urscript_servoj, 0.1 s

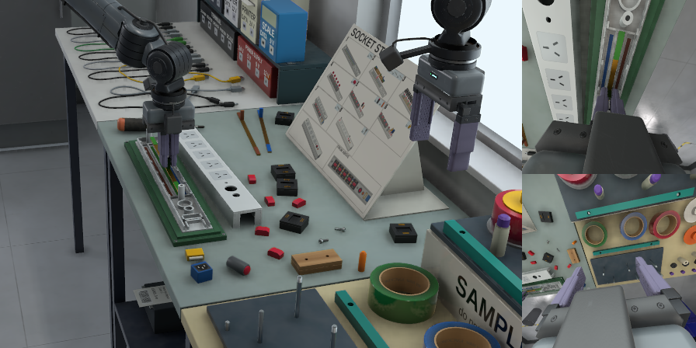R joints -36 122 5 125 -48 3 138, 345 -408 314, 0 0 -100, 0 -100 0, 94. L joints -32 37 -46 119 6 -73 -40, 101 168 56, 0 4 -100, -100 1 0, 8. Torso joints 637. Base. Camera -280 -1317 786, 33 83 -44, 94 -34 5
servoj([-0.6219, 2.1260, 0.0890, 2.1801, -0.8342, 0.0543, 2.4058]) # right
rq_move(0) # right
servoj([-0.5527, 0.6510, -0.7947, 2.0803, 0.1109, -1.2824, -0.7028]) # left
rq_move(235) # left
set_torso([0.637])
set_base([0.000, 0.000, 0.0000])

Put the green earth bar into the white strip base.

servoj([-0.5469, 0.6618, -0.8071, 2.0815, 0.1219, -1.2791, -0.6991]) # left
rq_move(255) # left
set_base([0.000, 0.000, 0.0002])
